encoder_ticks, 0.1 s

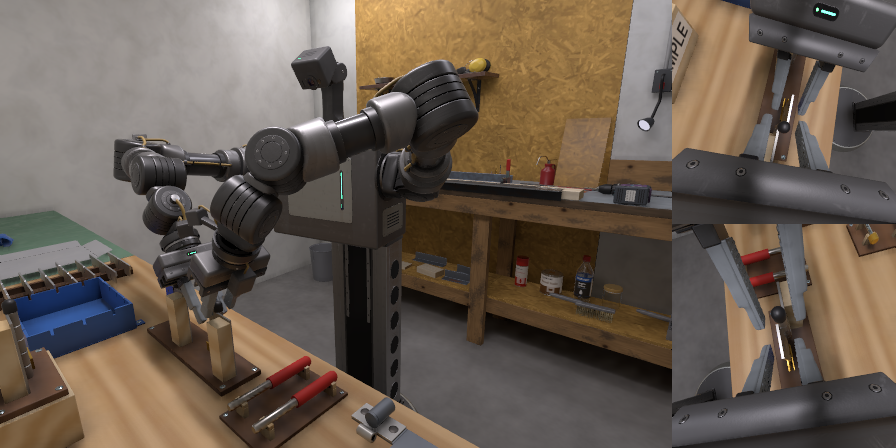R joints 99 12 -97 90 -47 9 -86, 564 81 93, 10 59 -80, 99 -17 0, 28. L joints 118 27 -125 90 -34 41 70, 575 120 122, -8 -53 -85, -99 16 0, 32. Torso joints 643. Base. Camera 946 622 406, -79 -55 -25, -56 82 -3
3179,2180,942,3069,1511,2150,1067,28,3387,2355,622,3077,1656,2510,2844,32,643,0,0,2048

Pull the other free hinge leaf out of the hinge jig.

3191,2194,949,3084,1503,2157,1074,32,3394,2356,623,3076,1651,2517,2844,36,643,0,0,2048
